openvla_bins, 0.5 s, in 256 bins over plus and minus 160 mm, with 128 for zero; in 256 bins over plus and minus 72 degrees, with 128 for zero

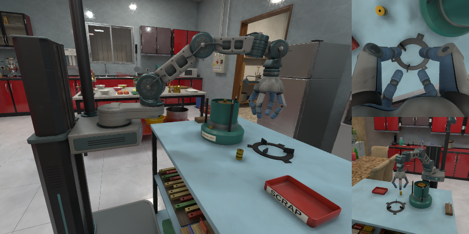R 388 -17 731, -2 96 29, 77 -17 61, 56, tips 0 -38 157, 37 0 157, 0 37 157, -38 0 157. Base. Camera 374, 2 -96 -29

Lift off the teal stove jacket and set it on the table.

87 58 164 127 118 125 209 128 94 129 161 128 128 128 162 128 95 128 128 128 128 128
